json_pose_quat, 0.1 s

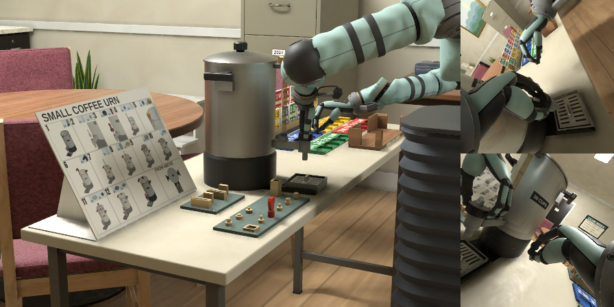R 452 -94 131, 38 38 -84, 86 18 47, 0, tips 11 37 105, 21 40 102, 2 41 103. L 429 42 146, 1 1 -100, -47 88 1, 29, tips 10 -19 104, 20 -61 105, 5 -61 105. Base. Camera -286 1744 548, 47 -85 -24, -88 -48 0
{"right": {"position": [0.452, -0.094, 0.131], "rotation": [0.043, 0.576, 0.768, 0.277], "gripper": 0.000, "thumb": [0.011, 0.037, 0.105], "index": [0.021, 0.040, 0.102], "middle": [0.002, 0.041, 0.103]}, "left": {"position": [0.429, 0.042, 0.146], "rotation": [0.005, -0.244, 0.970, 0.006], "gripper": 0.029, "thumb": [0.010, -0.019, 0.104], "index": [0.020, -0.061, 0.105], "middle": [0.005, -0.061, 0.105]}, "base": [0.000, 0.000, 0.000]}

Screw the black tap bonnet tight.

{"right": {"position": [0.451, -0.094, 0.132], "thumb": [0.011, 0.036, 0.104], "index": [0.021, 0.039, 0.101], "middle": [0.003, 0.041, 0.103]}, "left": {"rotation": [0.002, -0.020, 1.000, 0.004], "gripper": 0.015, "thumb": [0.013, -0.034, 0.100], "index": [0.019, -0.052, 0.103], "middle": [0.005, -0.052, 0.103]}}
